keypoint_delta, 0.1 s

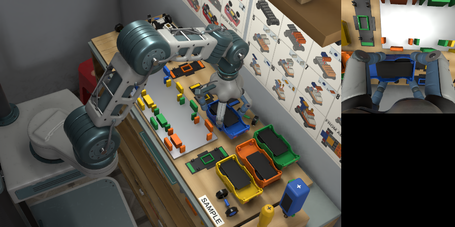R 164 1049 868, 0 100 0, 23 0 97, 91, tips 0 -54 156, 55 0 157, 0 56 157, -56 0 157. Base. Camera 1135, 0 78 63, 100 0 0

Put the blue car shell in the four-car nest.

R489470509496500517504500483t500528493i456500485m500455485r545500485 B500500500
